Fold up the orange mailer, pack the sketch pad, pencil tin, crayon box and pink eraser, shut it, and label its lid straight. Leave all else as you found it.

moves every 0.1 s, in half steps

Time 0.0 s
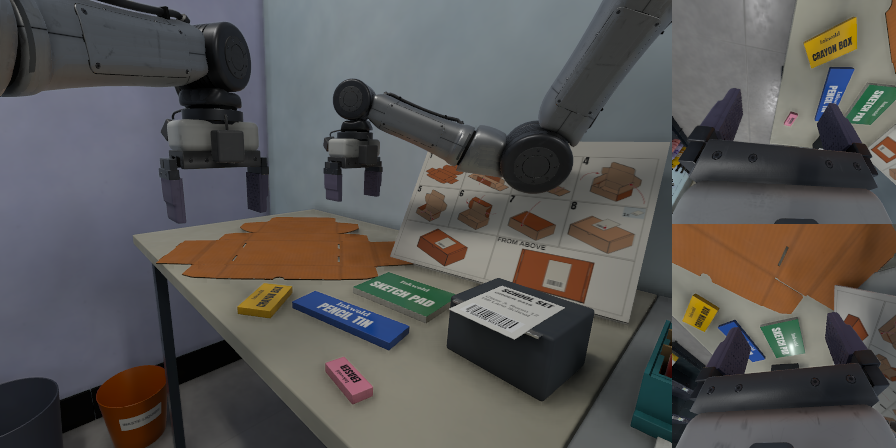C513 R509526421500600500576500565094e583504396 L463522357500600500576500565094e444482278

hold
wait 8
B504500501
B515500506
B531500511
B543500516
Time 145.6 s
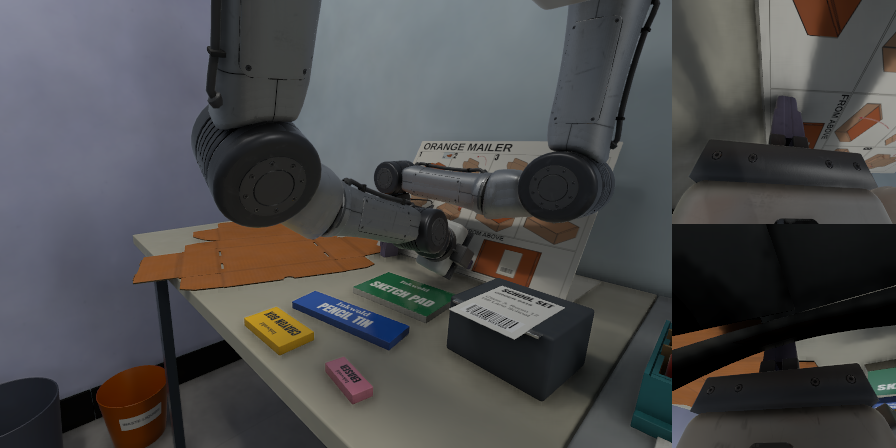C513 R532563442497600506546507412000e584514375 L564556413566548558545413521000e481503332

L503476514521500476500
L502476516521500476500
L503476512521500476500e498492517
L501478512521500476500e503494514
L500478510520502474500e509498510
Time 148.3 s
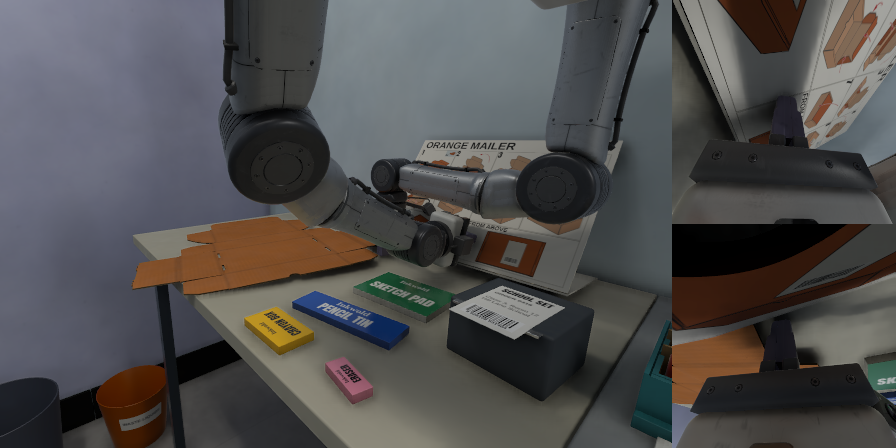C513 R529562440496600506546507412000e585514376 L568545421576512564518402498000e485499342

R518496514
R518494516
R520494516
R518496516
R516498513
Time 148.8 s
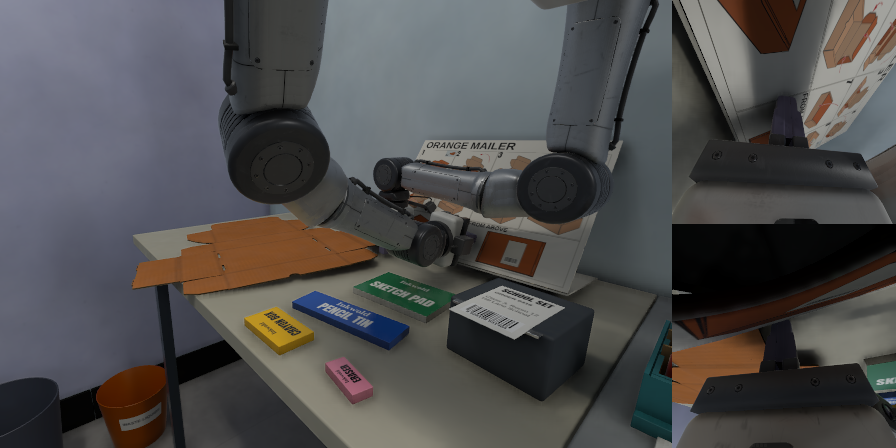C513 R531561442496600506546507412000e586514377 L568545421576512564518402498000e485499342

hold
hold
hold
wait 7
R510498516
R507498521
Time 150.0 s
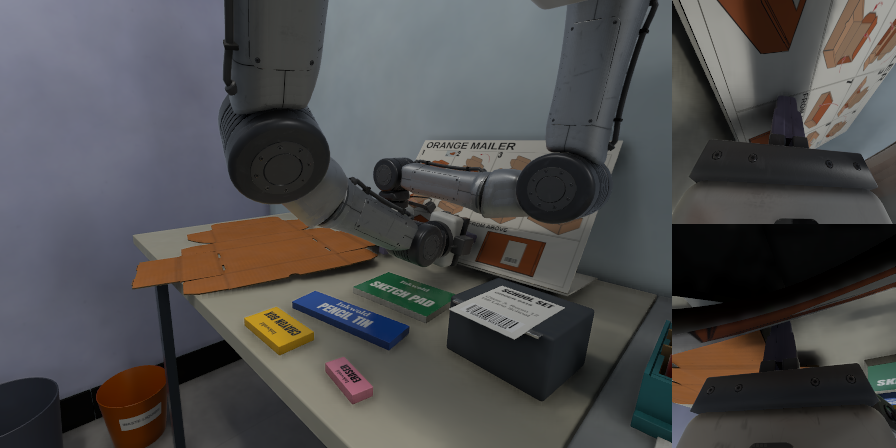C513 R531562443497600506546507412000e585514377 L568545421576512564518402497000e485499342

R506496523
R507494521
R507494521
R509496518
R507496519
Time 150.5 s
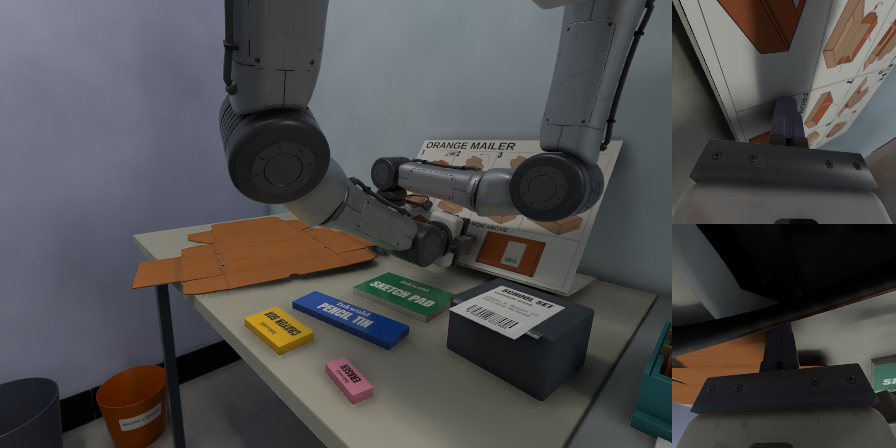C513 R530561445497600505546506412000e584514380 L568546421576512564518402498000e485499342

R506494523
R505494528
R503492530
R502490534
R501490537
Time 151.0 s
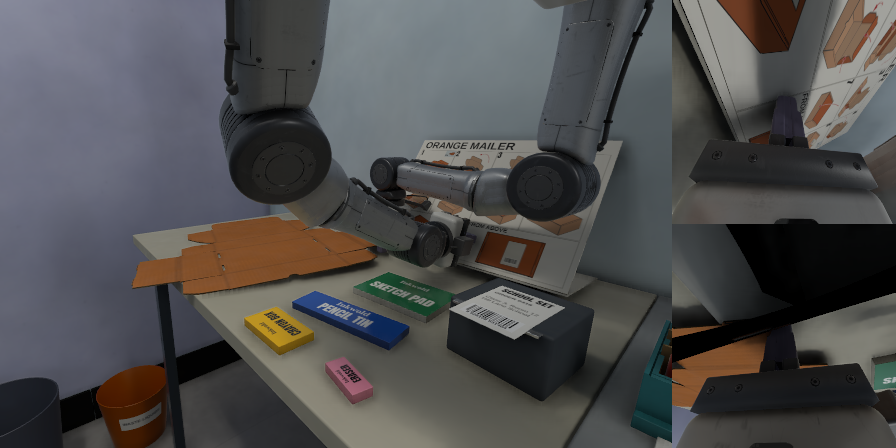C513 R530562445497600503546504412000e583514381 L568546421575512565518402497000e485499342

R501490537
hold
hold
hold
hold
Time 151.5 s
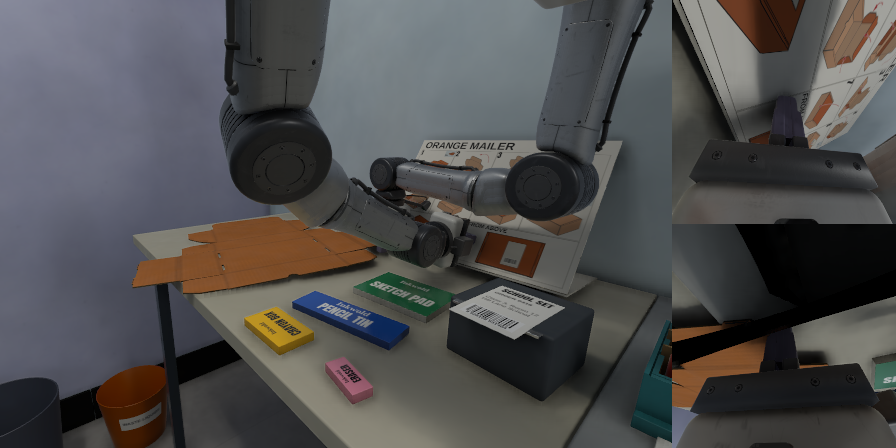C513 R530562445497600503546504412000e583514381 L568546421575512565518402497000e485499342

hold
hold
hold
hold
hold
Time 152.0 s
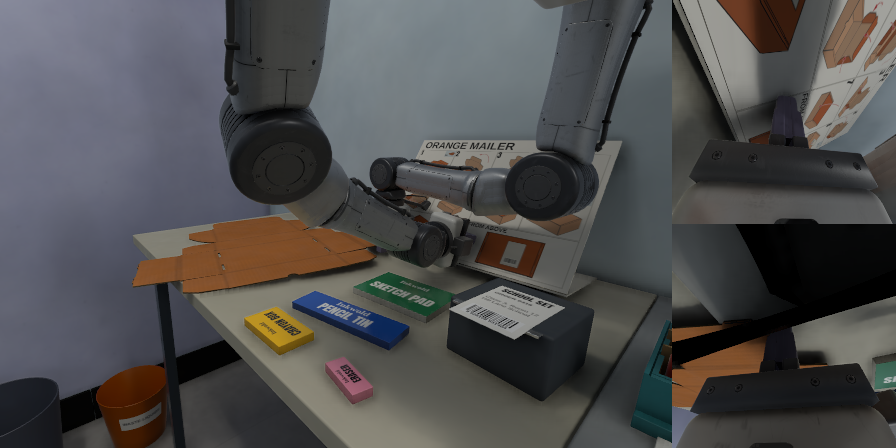C513 R530562445497600503546504411000e583514382 L568546421575512565518402497000e485499342

hold
hold
hold
hold
hold
hold
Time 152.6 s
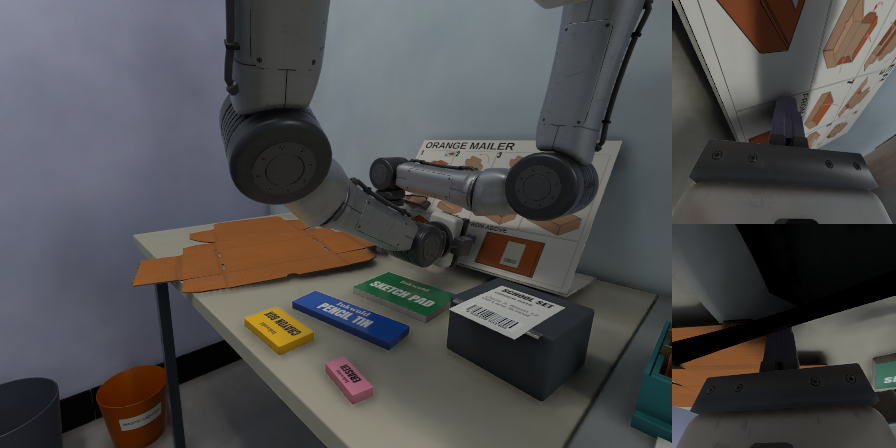C513 R530562445497600503546504411000e583514382 L568546421575512565518402497000e485499342

hold
hold
hold
hold
hold
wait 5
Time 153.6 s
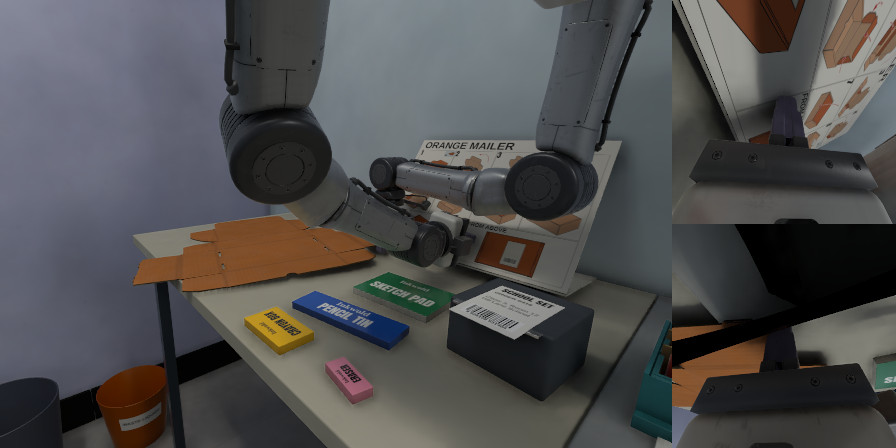C513 R530562445497600503546504411000e582514382 L568546421575512565518402497000e485499342

hold
hold
hold
hold
hold
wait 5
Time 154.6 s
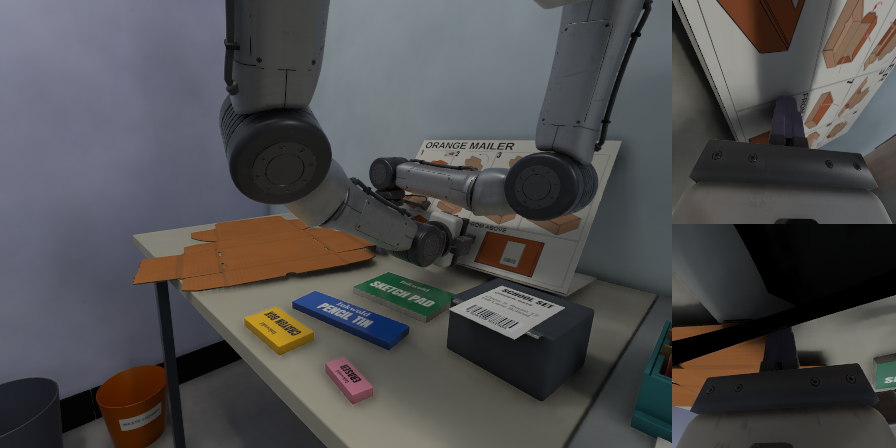C513 R530562445497600503546504411000e582514382 L568546421575512565518402497000e485499342

hold
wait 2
Re488500501
Re475498492
Re465498484
R505490528e471498483
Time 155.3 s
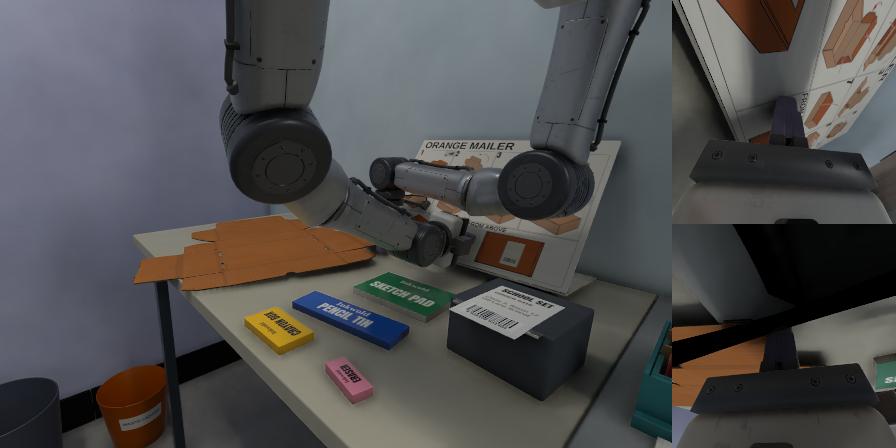C513 R530562445497600503546504411000e579513379 L568546421575512565518402497000e485499342

R506490517
R508490506
R510494498
R507492494503500497500
R506486499500502490500 L535494524
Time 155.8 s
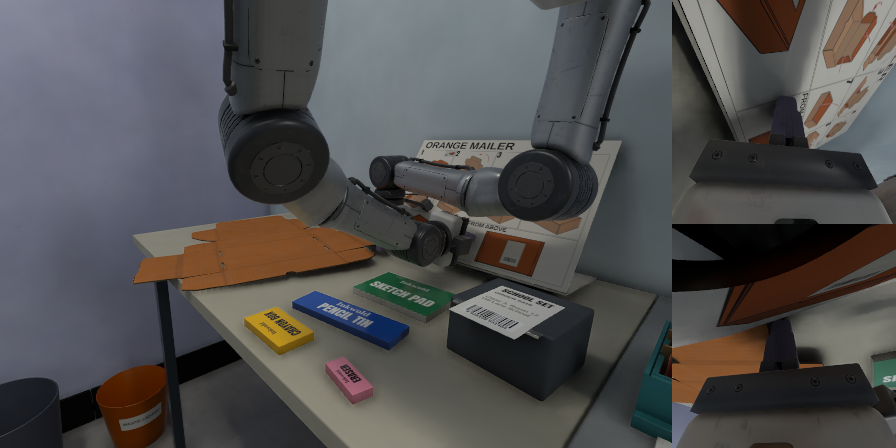C513 R529560443498600506546506411000e578513374 L568545421576512564518402497000e485499342

R501478506499504486500 L537492524
R497474513498506484500 L537490524
R496480517500504484500 L537492524
R491488529505502480500 L537492524
R487494540511500479500 L537492524
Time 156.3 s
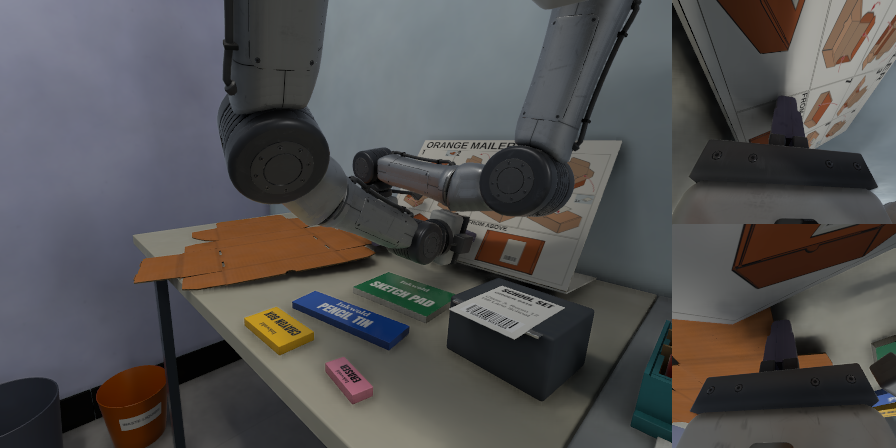C513 R527557444515599505543498410000e571513378 L568545421575512565518402498000e484499342

R476492553513500478500e456488538
R473492558515500486500e459488533
R480496550513498495500
R491500537
R496504532
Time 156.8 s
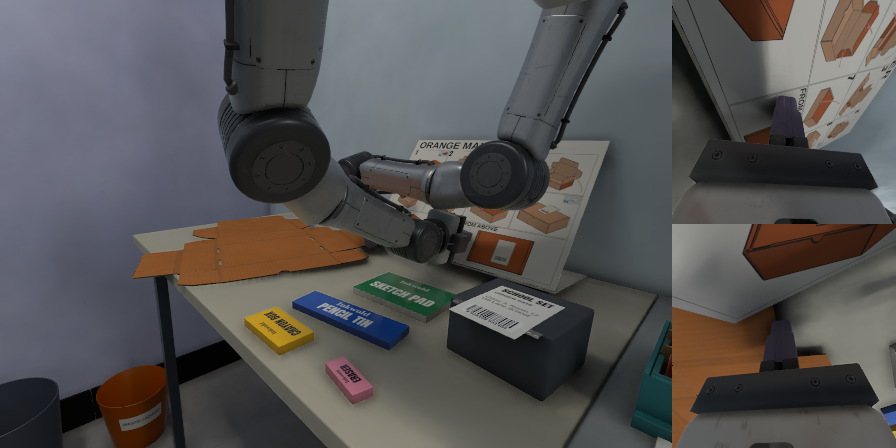C513 R523559447526596508543496410000e565511383 L567545423574513566520402497000e484499342

R496506532
R496508532
R496508534
R496510534e488498503
R498508533e487498499
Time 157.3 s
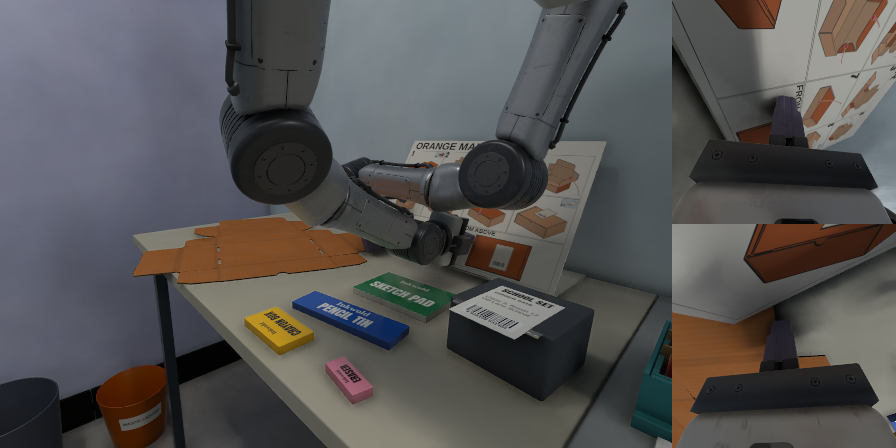C513 R523562448525596508543496410000e565511383 L568546422574514565520402498000e485499342

hold
R501498529
hold
hold
hold
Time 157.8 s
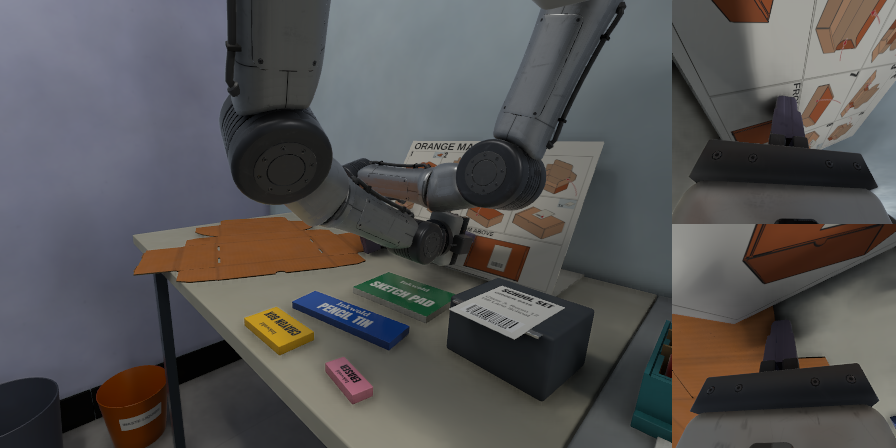C513 R523562448525596509543497410000e564511382 L568545422575513565520402498000e485499342

hold
hold
hold
hold
hold
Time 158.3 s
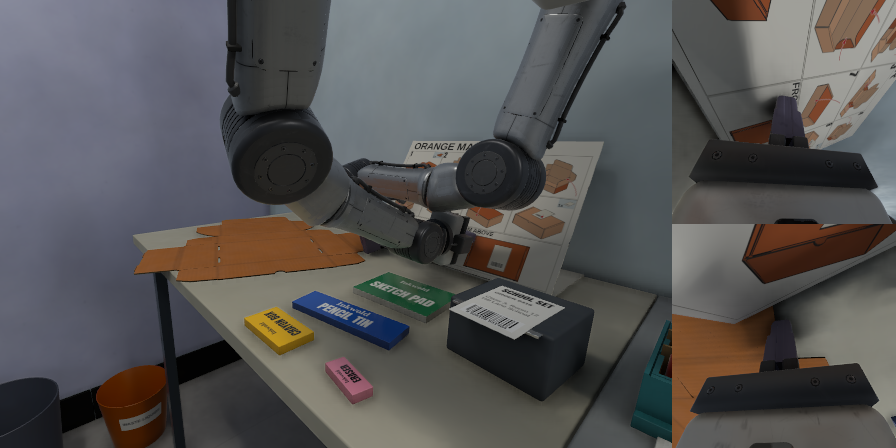C513 R523563448525596509543497410000e564511382 L568545422575513565519402498000e485499342

hold
hold
hold
hold
hold
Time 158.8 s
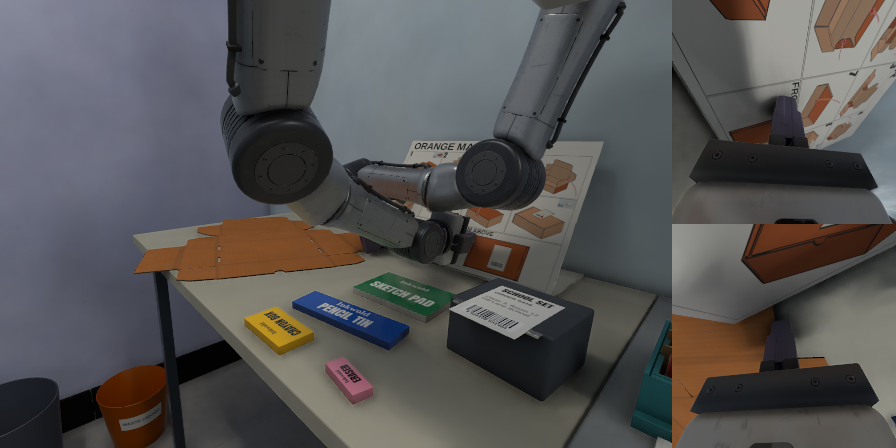C513 R522563448525597509543498410000e564511382 L569545422575513565519402497000e485499342

hold
hold
hold
hold
hold
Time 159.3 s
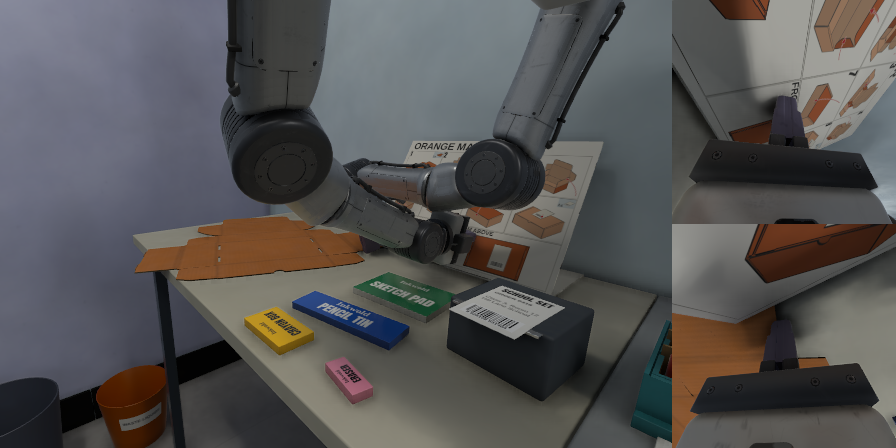C513 R522562449524597509543498410000e563511382 L569545422575513565519402497000e485499342

hold
hold
hold
hold
hold
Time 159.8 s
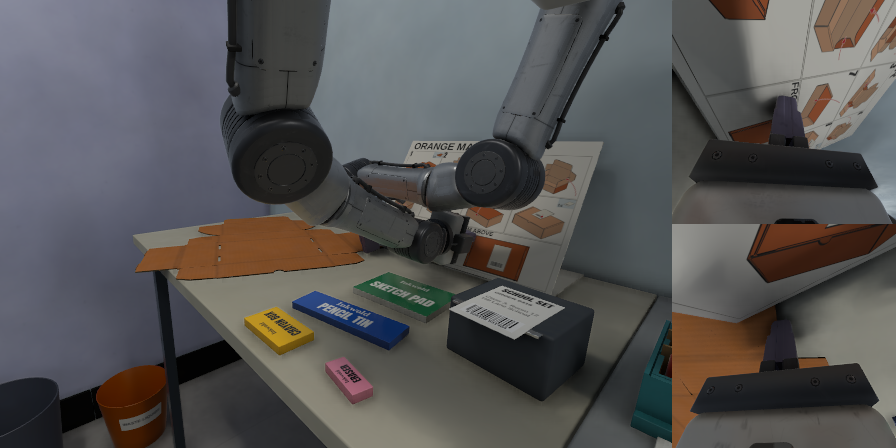C513 R522562449524597510543498410000e563511382 L569545422575513565519402497000e485499342

hold
hold
hold
hold
hold
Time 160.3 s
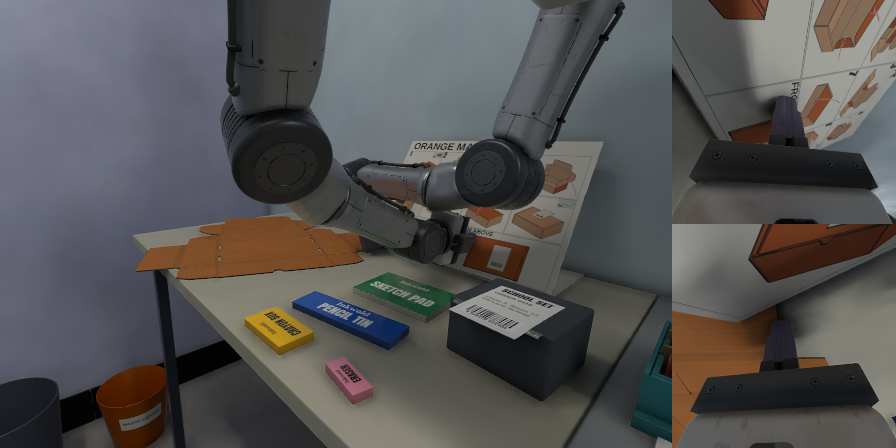C513 R522562449524597510543498410000e564511383 L569545422575513565519402497000e485499342

hold
hold
hold
hold
hold
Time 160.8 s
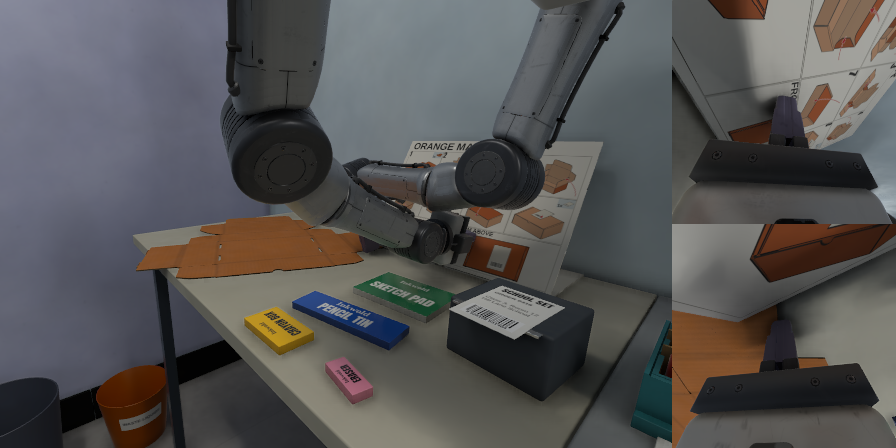C513 R522562449524597510544498410000e564511383 L569545422575513565519402497000e485499342

hold
hold
hold
hold
hold
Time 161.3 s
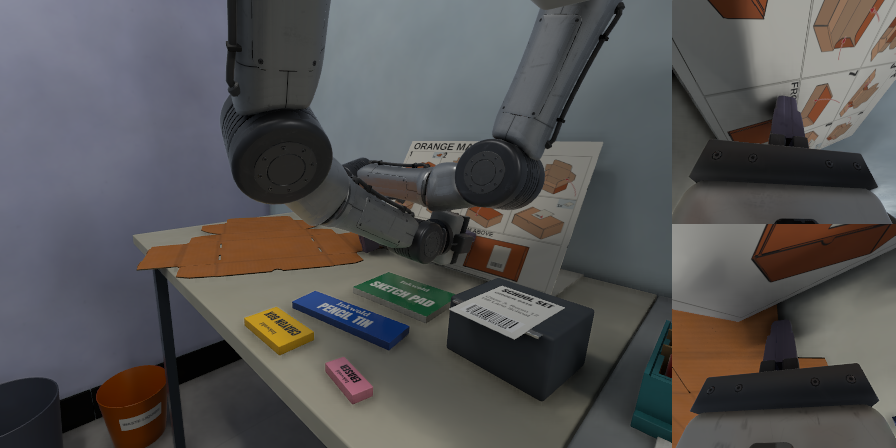C513 R522562449524597510544499410000e564511383 L569545422575513565519402497000e485499342

hold
hold
hold
hold
hold
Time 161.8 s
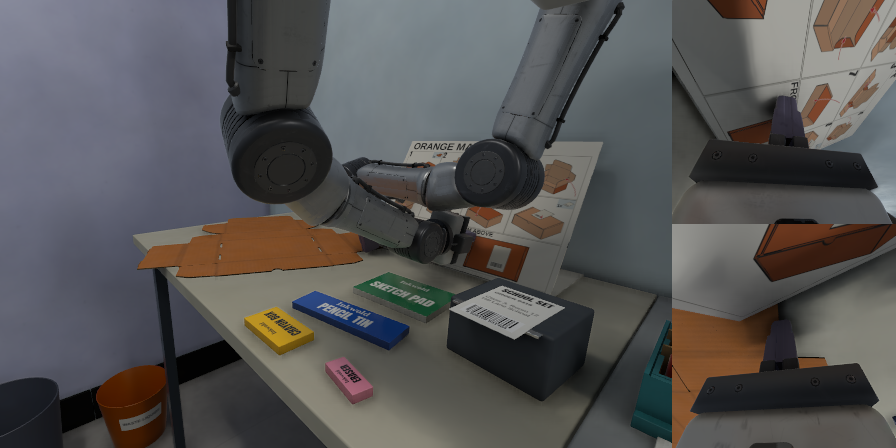C513 R522562449524597510544499410000e563511383 L569545422575513565519402497000e485499342

hold
hold
hold
hold
hold
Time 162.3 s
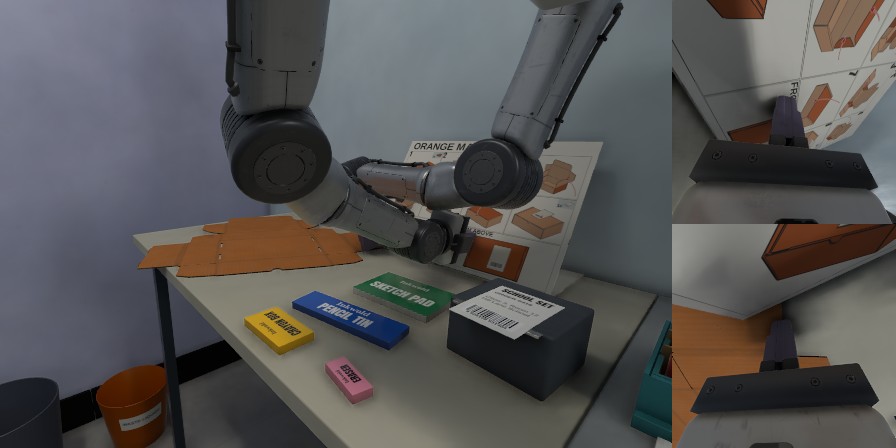C513 R521562450523597511544500410000e563511383 L569545422575513565519402497000e485499342

hold
hold
hold
hold
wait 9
R516506504498502509500e500500485 L527492510501500498500
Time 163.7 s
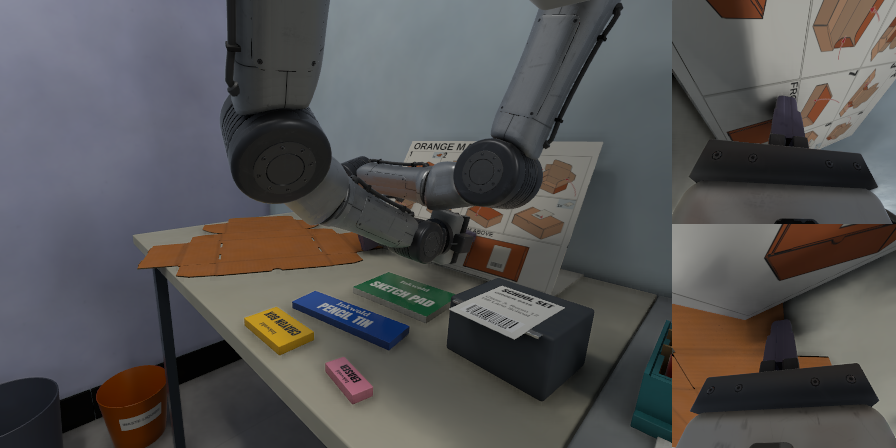C513 R521562451522597511544500410000e563511383 L569545422575513565519402497000e485499342

R519506501498502517500e505502478 L525492510
R517506502498502515500
R515506500 L525494510
hold
hold
hold
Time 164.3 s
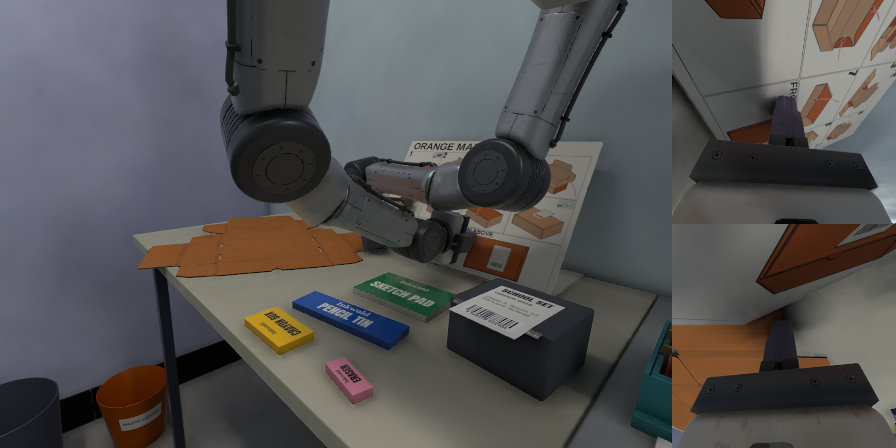C513 R522562450514599509542503409000e564511380 L569545422575513565519402497000e485499342

hold
R509504504
hold
hold
hold
hold
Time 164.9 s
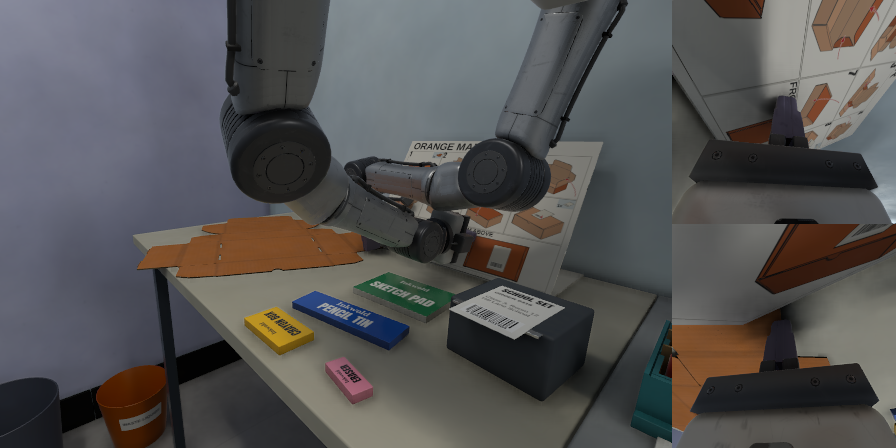C513 R522562450514599509542503409000e564511380 L569545422575513565519402497000e485499342

hold
hold
hold
hold
hold
hold
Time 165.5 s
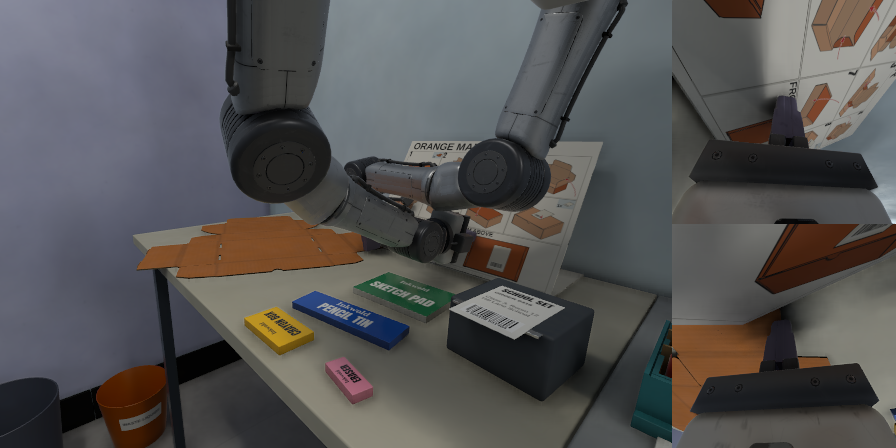C513 R522562450514599509542503409000e564511380 L569545422575513565519402497000e485499342

R509504504501500498500
hold
hold
hold
hold
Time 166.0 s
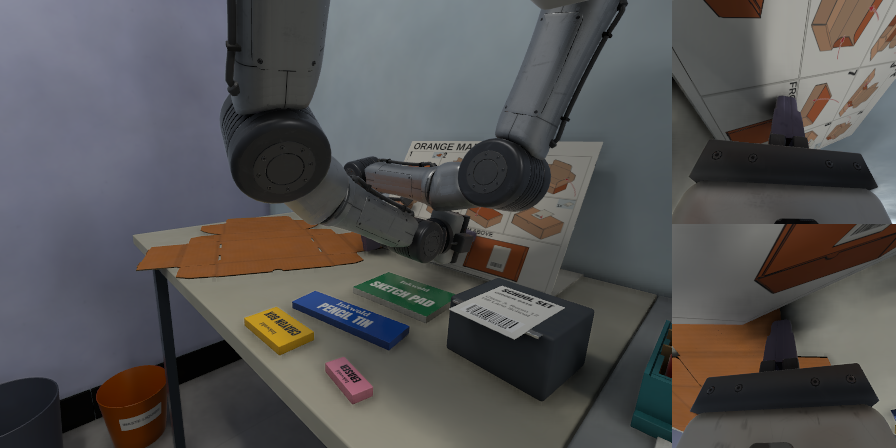C513 R522562450514598510542503409000e564511380 L569545422575513565519402497000e485499342

hold
hold
hold
hold
hold
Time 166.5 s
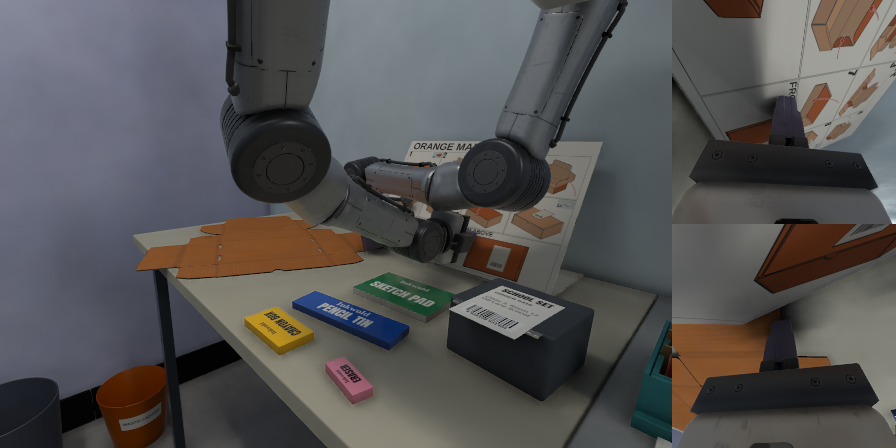C513 R522562450514598510542503409000e564511380 L569545422575513565519402497000e485499342

hold
hold
hold
hold
hold
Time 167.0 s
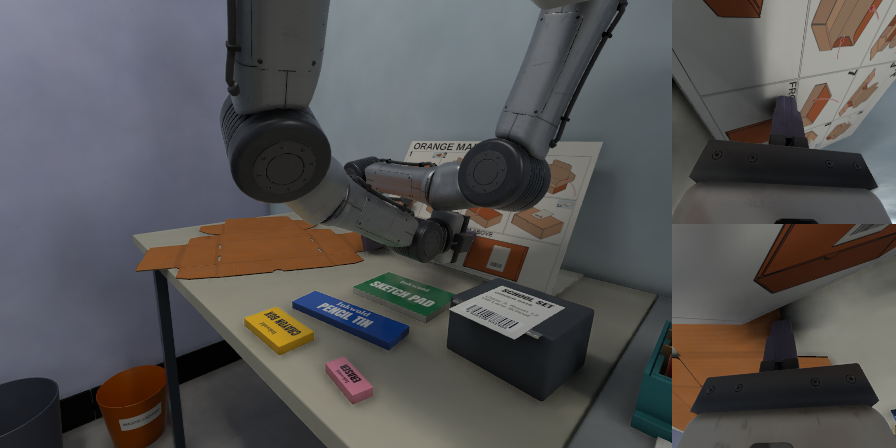C513 R522562450514598510542503409000e564511380 L569545422575513565519402497000e485499342

hold
hold
hold
hold
hold
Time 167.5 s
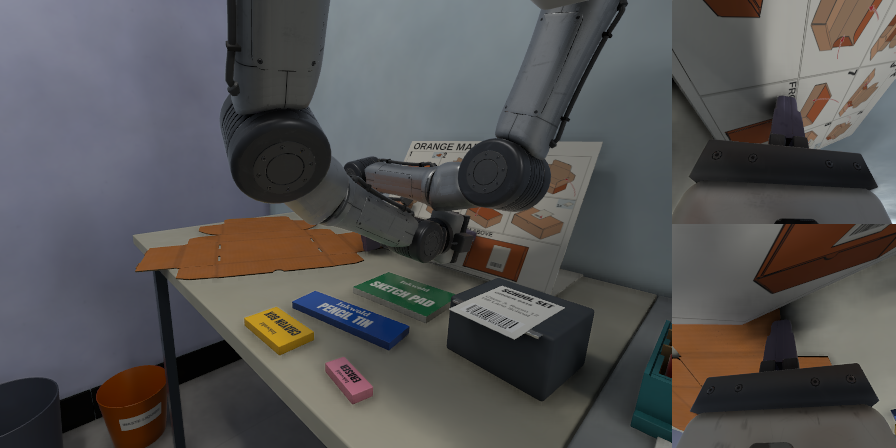C513 R522562450514598510542503409000e564511380 L569545422575513565519402497000e485499342

hold
L525496508
hold
hold
hold
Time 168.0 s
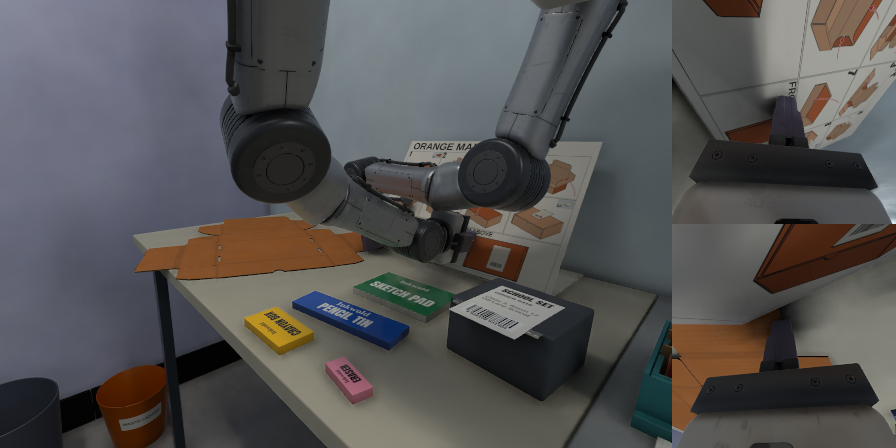C513 R522562450514598510542503409000e564511380 L569544422575513565519402497000e485499342

hold
hold
hold
hold
hold
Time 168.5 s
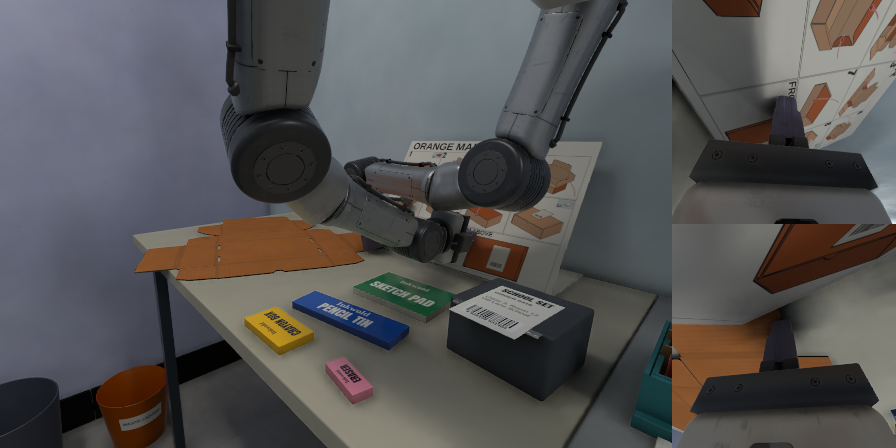C513 R522562450514598510542503409000e564511380 L569544422575512565519402497000e485499342

hold
hold
hold
hold
hold
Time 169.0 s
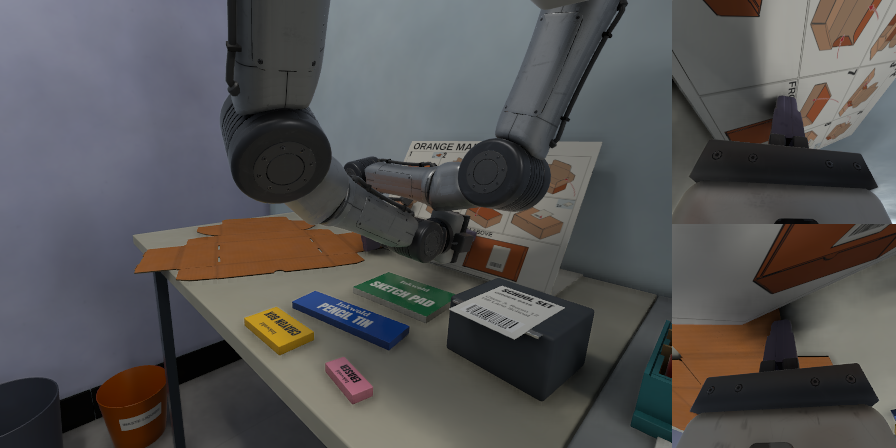C513 R522562450514598510542503409000e564511380 L569544422575512565519402497000e485499342

hold
hold
hold
hold
hold
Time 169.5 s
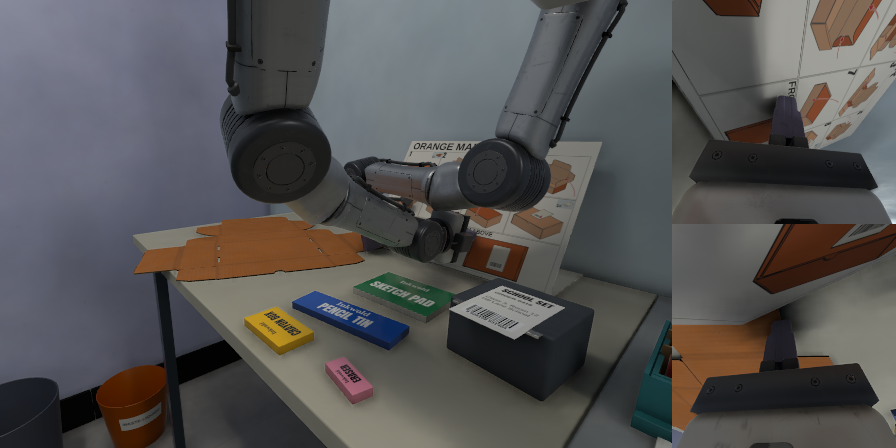C513 R522562450514598510542503409000e564511380 L569544422575513565519402497000e485499342

hold
hold
hold
hold
hold
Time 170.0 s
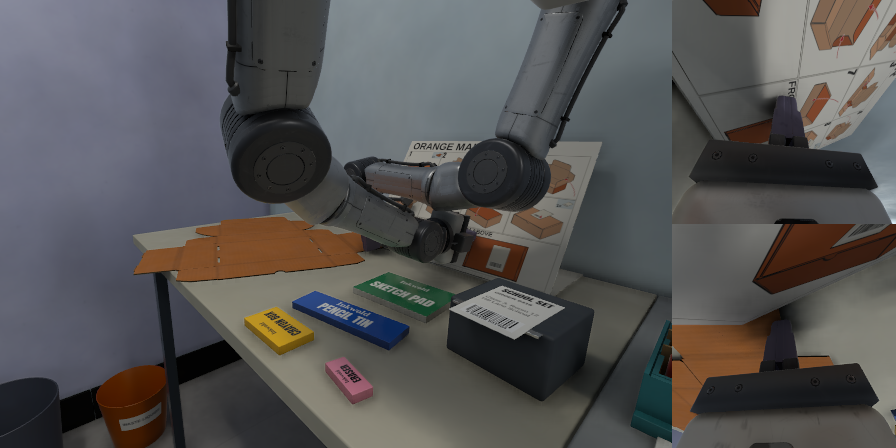C513 R522562450514598510542503409000e564511380 L569544422575512565519402497000e485499342

hold
hold
hold
hold
hold
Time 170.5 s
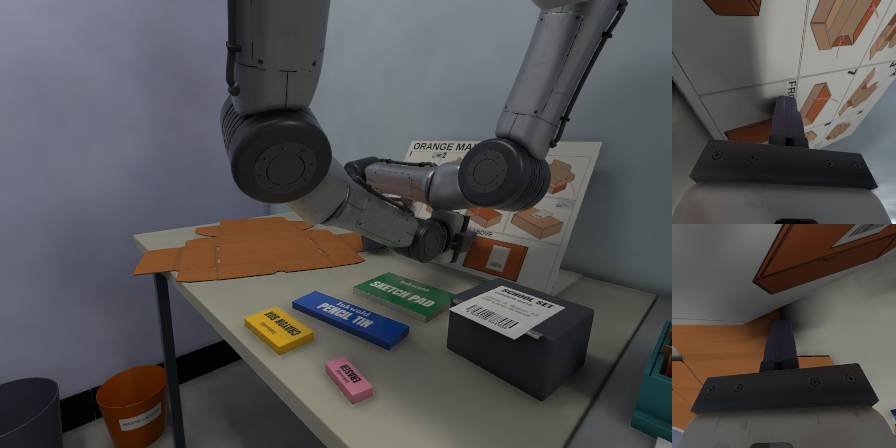C513 R522562450514598510542503410000e564511380 L569544422575512565519402497000e485499342

hold
hold
hold
hold
hold
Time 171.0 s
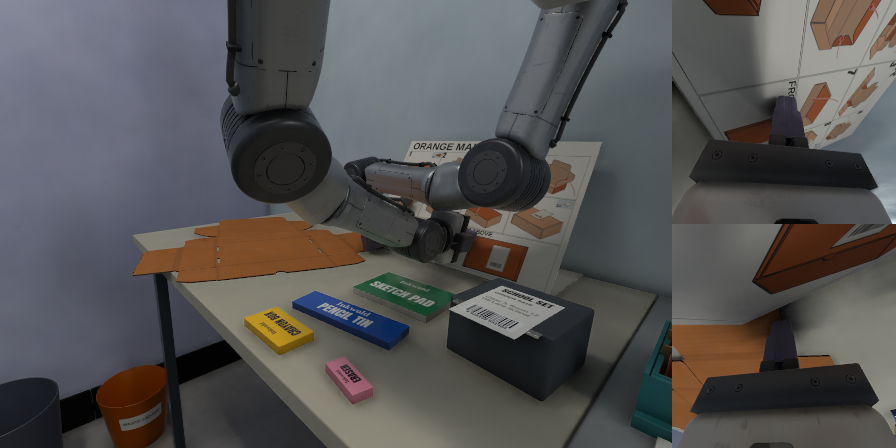C513 R522562450514598510543503410000e564511380 L569544422575512565519402497000e485499342

hold
R512504497498500509500 L507512494
R514504488496498517500 L488526478500500500500
R514504482495498522500 L455532452492500510500
R507504478497498521500 L418534428483502523500
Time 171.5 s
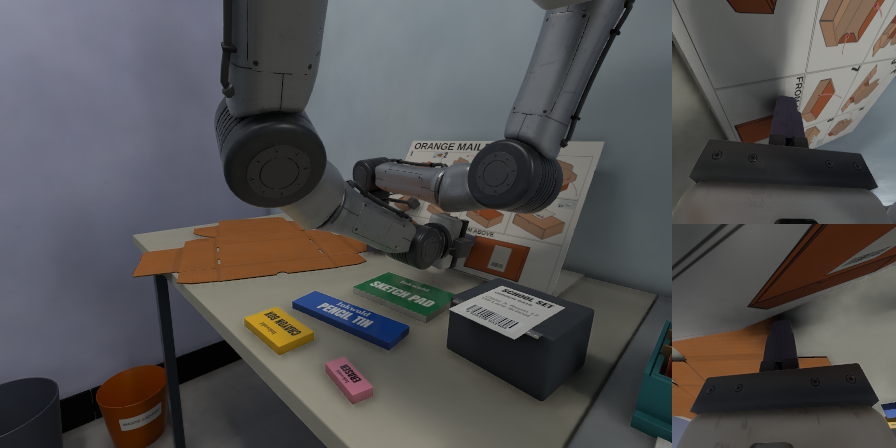C513 R525562449505600508543505410000e567511376 L566548418575514564520402498000e480500338

R500508485498498515500 L396508429479504530500
R501514498 L390496441476506537500
L391486453475506539500
L387482460473506542500
L384480463471506542500
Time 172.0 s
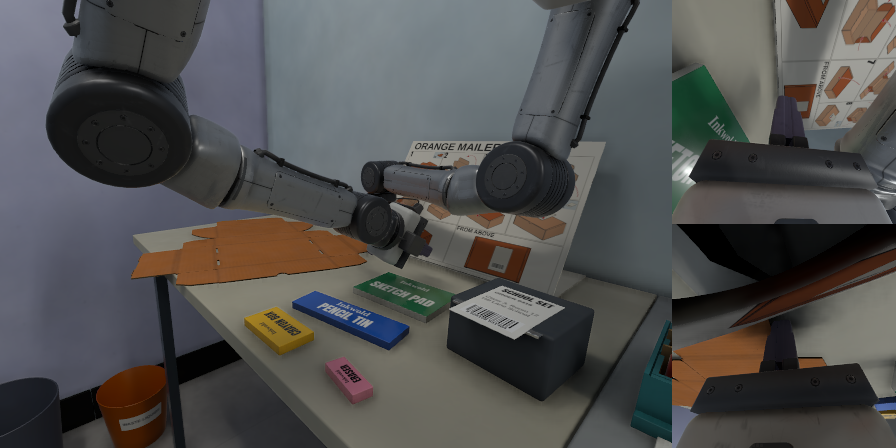C513 R525564447498600506544507410000e568512375 L538547403568549555549414516000e452491328

L384478463471506540500
L383476461473506540500e410398520
L392478463474508537500e425398523
L428484477482506525500e455432518
Le484472508
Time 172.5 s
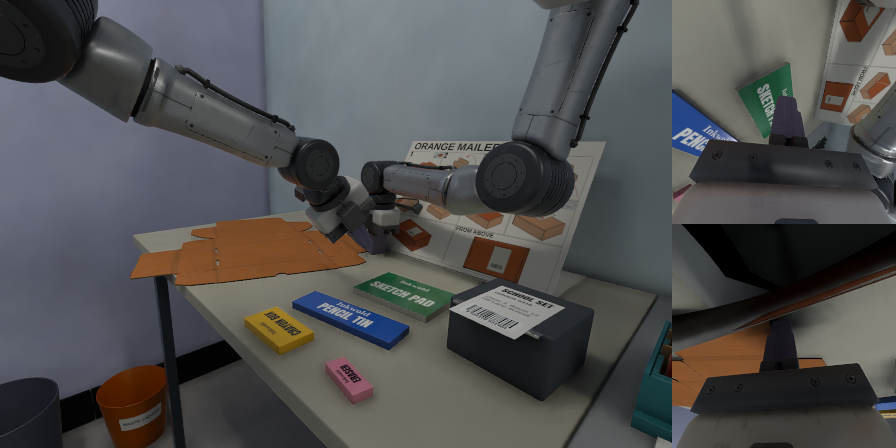C513 R525564447498600506544506410000e568512375 L512541394550578538574439529000e432469331

hold
L500500502
hold
hold
hold
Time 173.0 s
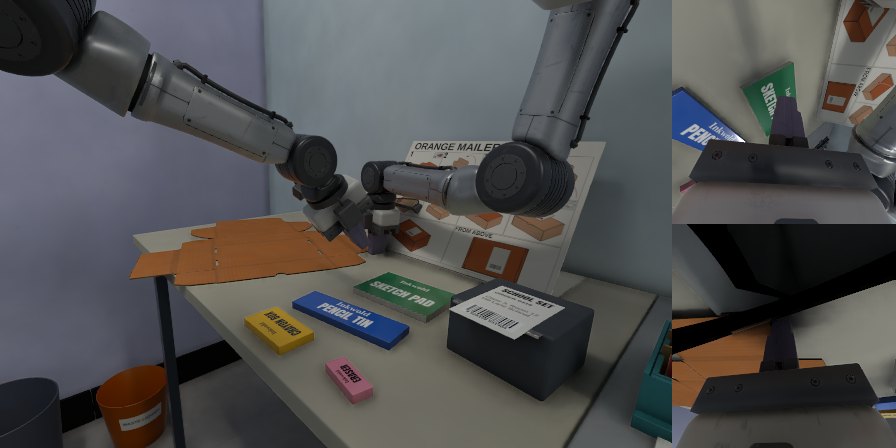C513 R525564447498600506544506410000e568512375 L511542394549579537574440529000e431469331

L500500502
L496500509501500504500
L486502526504500509500e505506503
L469504551508500516500e511512503
L452506572512498524500e516518504
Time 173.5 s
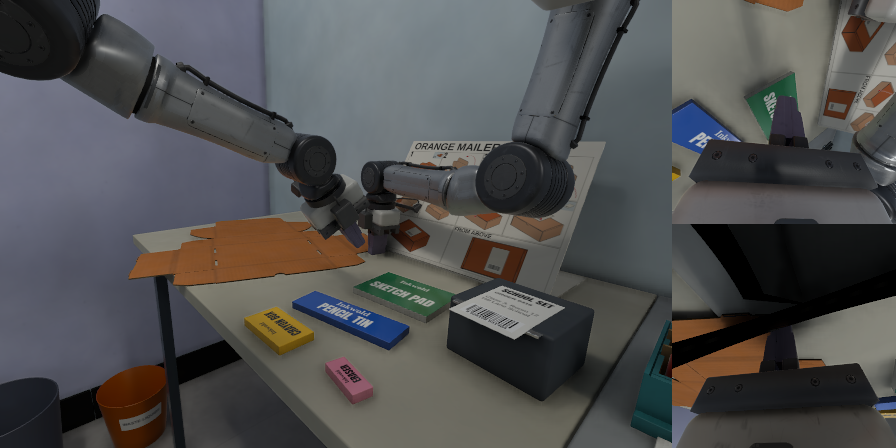C513 R525564447497600506544506410000e568512375 L508542399545581539578444528000e433470332

L432504589512498532500e520522507
L411504597510496539500e526530506
L392504597504494540500e531532507
L379506584496492540500e533534508
L370512564487492538500e535534508
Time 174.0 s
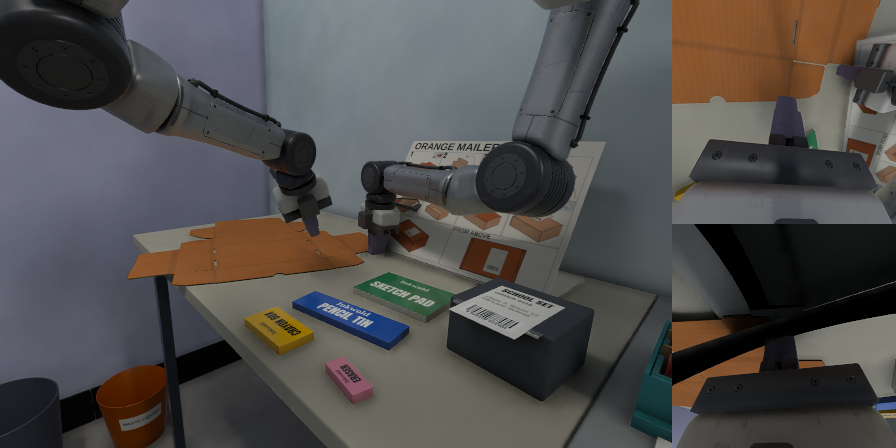C513 R525564447497600506544506410000e568512375 L485543422516588544591469528000e439477334

L367518537478492534500e538536505
L372524509472494528500e538534503
L387532485465494517500e535532501
L404538464463496509500e531528500
L429538454463498501500e529526501
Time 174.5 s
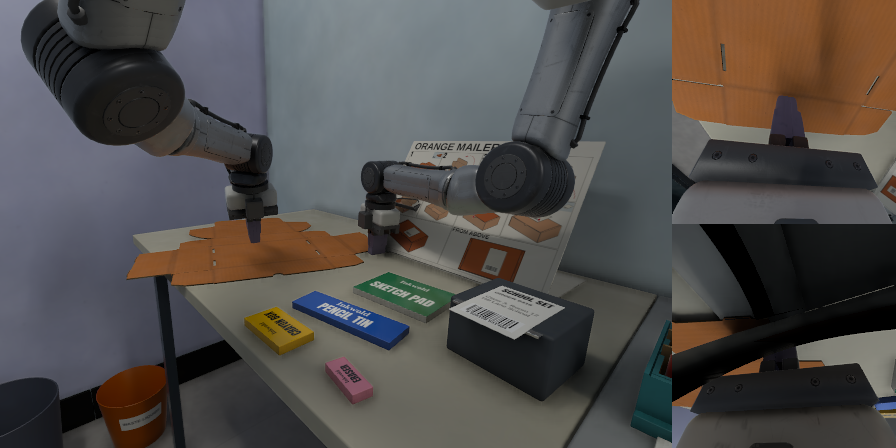C513 R525564447498600506544506410000e568512375 L455550423496598520593496536000e448485335

L449534451468498496500e524520498
L466528457474498494500e520516499
L480520468483500496500e514510499
L492512484491500498500
hold
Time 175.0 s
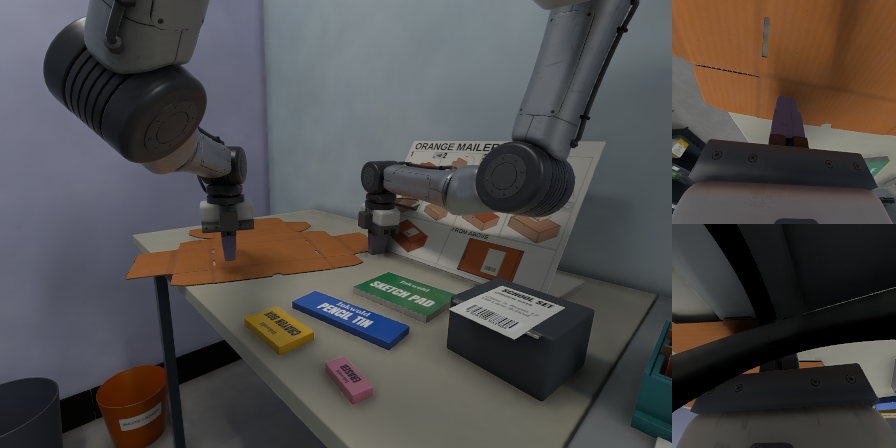C513 R525564447497600506544506410000e568512375 L447556413500600500593500537000e452488335

L500500500500500500500
hold
hold
hold
hold
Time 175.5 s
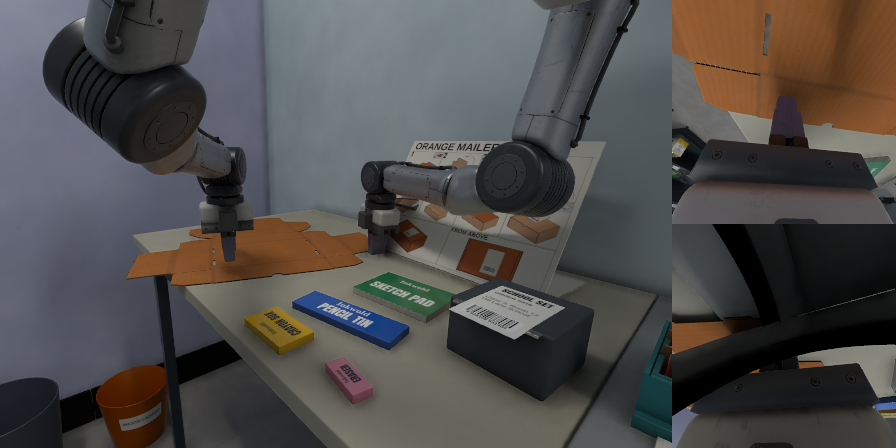C513 R525564447497600506544506410000e568512375 L447556413500600500593500537000e452488335

L501498504
hold
L501498504
hold
hold
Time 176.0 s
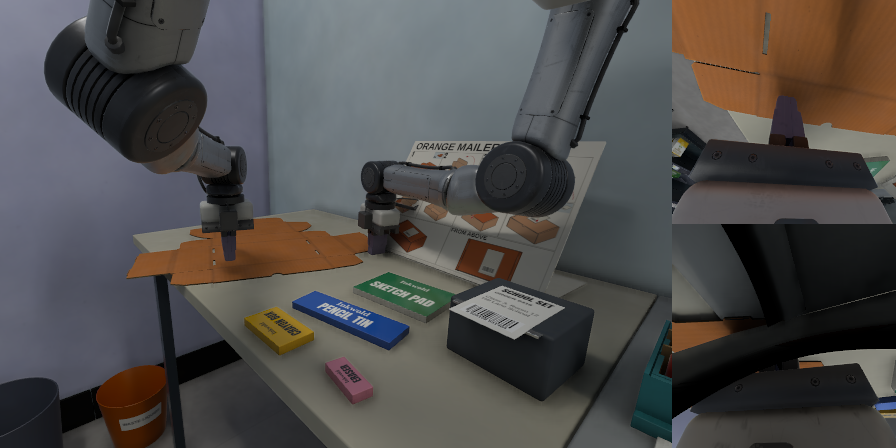C513 R525564447497600506544506410000e568512375 L447556414500600500593500537000e452488335

hold
hold
hold
hold
hold
